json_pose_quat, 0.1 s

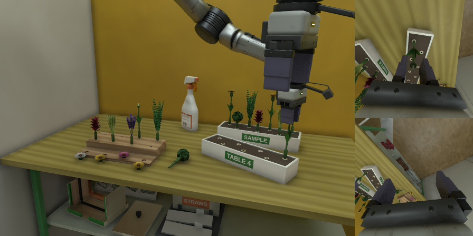R 605 57 387, 0 0 -100, 0 -100 0, 94. L 494 480 200, 1 1 -100, -15 -99 -2, 30. Base. Camera 753 -421 454, -60 74 -28, 78 63 1
{"right": {"position": [0.605, 0.057, 0.387], "rotation": [0.000, -1.000, 0.000, 0.000], "gripper": 0.094}, "left": {"position": [0.494, 0.480, 0.200], "rotation": [0.008, -0.997, 0.074, -0.004], "gripper": 0.030}, "base": [0.000, 0.000, 0.000]}

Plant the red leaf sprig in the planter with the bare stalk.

{"left": {"position": [0.492, 0.480, 0.224], "rotation": [0.008, -0.997, 0.073, -0.003]}}
